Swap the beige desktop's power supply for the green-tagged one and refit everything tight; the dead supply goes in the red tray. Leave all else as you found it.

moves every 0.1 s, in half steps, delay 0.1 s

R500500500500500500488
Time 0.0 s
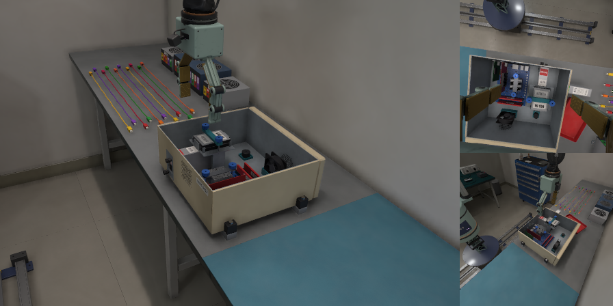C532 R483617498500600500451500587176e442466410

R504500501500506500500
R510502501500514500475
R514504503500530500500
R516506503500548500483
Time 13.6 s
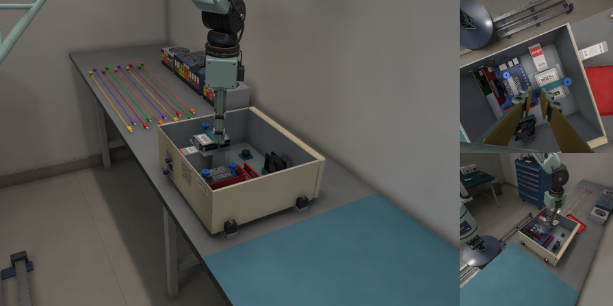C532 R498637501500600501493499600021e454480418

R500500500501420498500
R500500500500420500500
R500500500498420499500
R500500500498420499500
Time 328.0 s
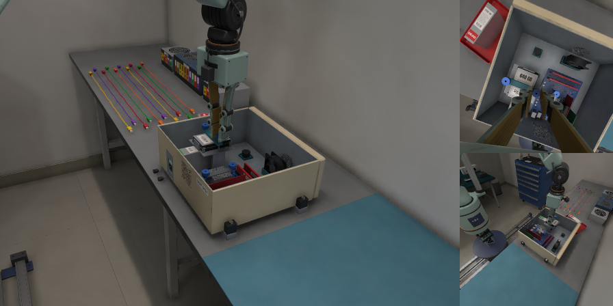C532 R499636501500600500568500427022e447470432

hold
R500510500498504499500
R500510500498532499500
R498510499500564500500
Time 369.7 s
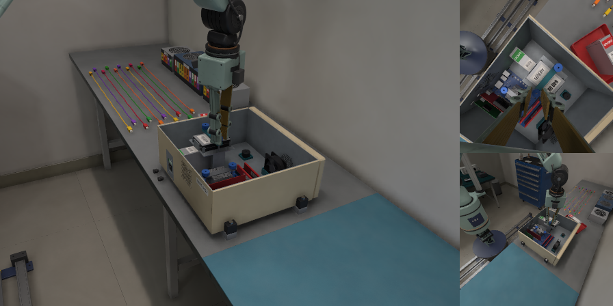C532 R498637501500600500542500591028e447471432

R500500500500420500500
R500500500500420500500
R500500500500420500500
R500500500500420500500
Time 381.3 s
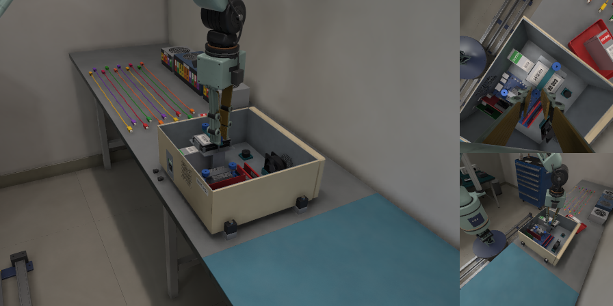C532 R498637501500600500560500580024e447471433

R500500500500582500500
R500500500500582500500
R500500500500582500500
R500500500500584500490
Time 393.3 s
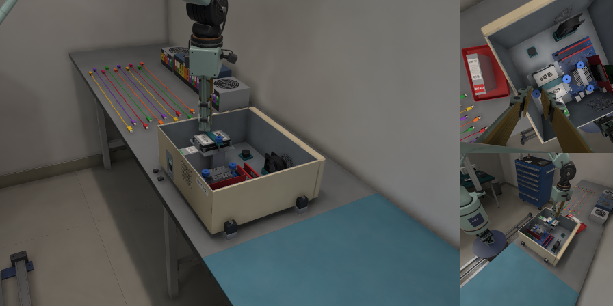C532 R487637521500600499499499400028e440477444

R500500500502418501500
R501500498500418500500
R500500500500420500500
R500500500500440500487
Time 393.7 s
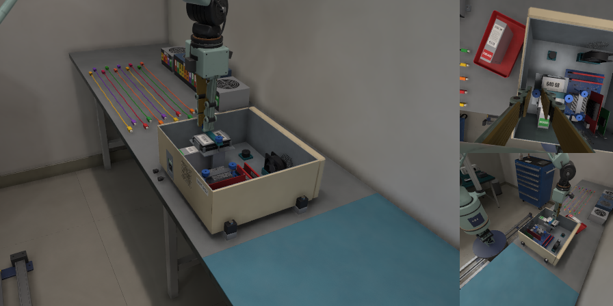C532 R487637520500600500557500418028e440477443

R500500500500500500500
R500500500500556500500
R500500500500580500500
R500500500500584500500
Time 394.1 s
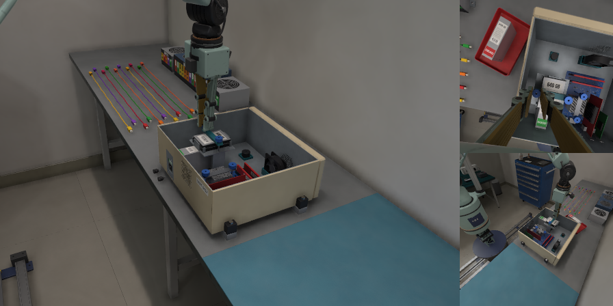C532 R487637521500600500542500409022e440477443

R500500500500584500500
R500500500500582500490
R500500500500582500500
R500500500500582500500
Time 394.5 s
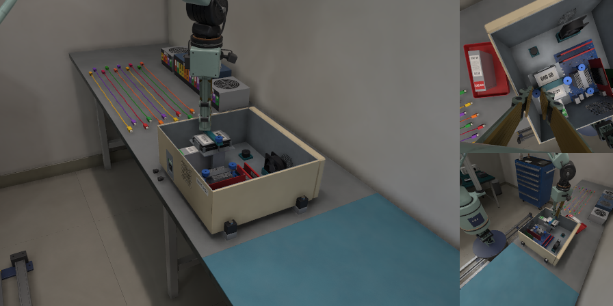C532 R487637521500600500489500401022e440477443

R500500500500582500500
R500500500500582500500
R500500500500582500500
R500500500500570500500
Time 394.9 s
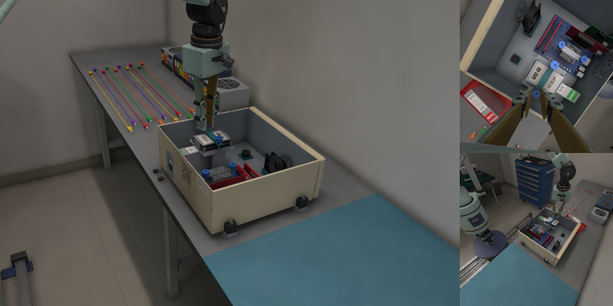C532 R487637521500600500434500425022e440477443

R500500500500546500500
R500498500500532500500
R500498500500530500500
R500500500500498500500
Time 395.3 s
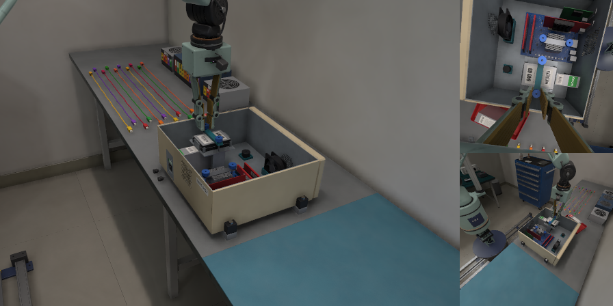C532 R487638521500600500413500451021e440477443

hold
hold
hold
hold
R500500500500526500500
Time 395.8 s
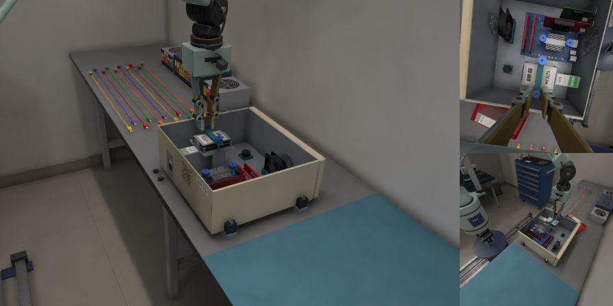C532 R487638521500600500414500449021e440477443

R500500500500554500500
R500500500500568500500
R500500500500570500500
R500500500500572500500
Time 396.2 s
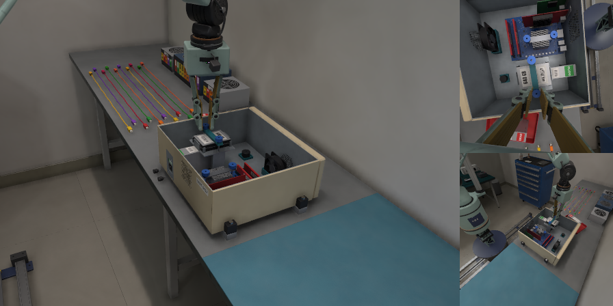C532 R487638521500600500401500484022e440477443

R500500500500566500500
R500500500500540500500
R500500500500514500500
hold
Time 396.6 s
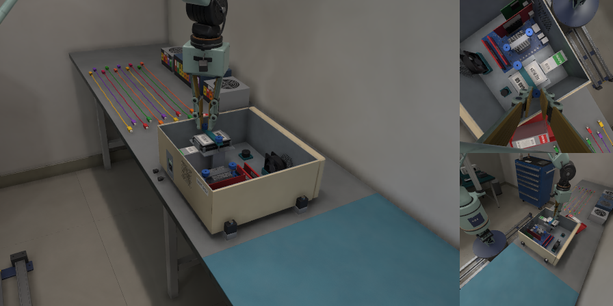C532 R487638521500600500402500521021e440477443

hold
R500500500500536500510
R500500500500570500507
R500500500500584500500
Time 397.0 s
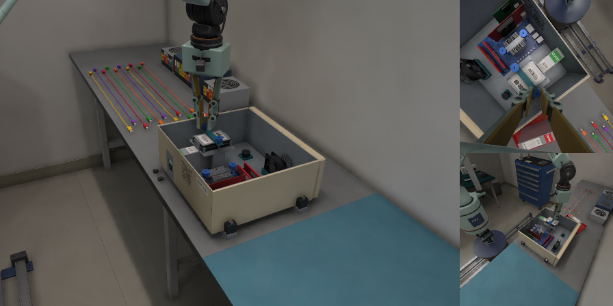C532 R487638521500600500407500537022e440477443

R500500500500586500500
R500500500500584500500
R500500500500582500500
R500500500500582500500
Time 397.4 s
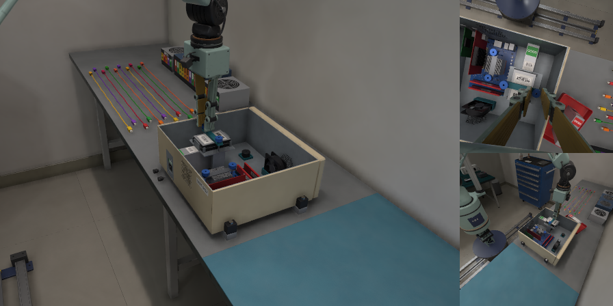C532 R487638521500600500447500585029e440477444

R500500500500584500500
R500500500500584500500
R500500500500582500500
R501500498500582500487
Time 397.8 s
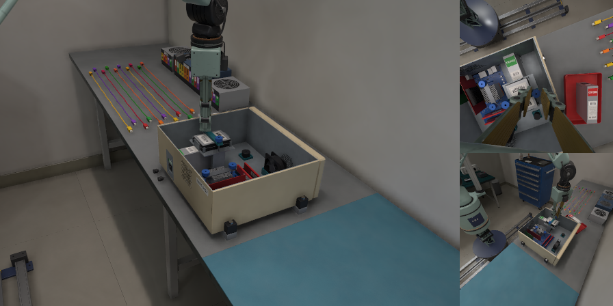C532 R487638521500600500507500600029e440477444

R501500498500582500500
R500500500500582500500
R500500500500582500500
R500500500500582500500
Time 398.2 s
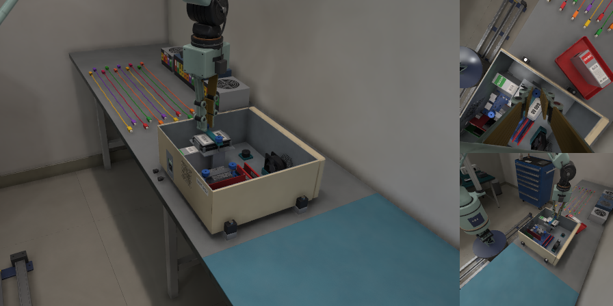C532 R487638521500600500563500577022e440477444

R500498500501582498500
R500498500501582498490
R500496500500582500500
R500496500501582503500
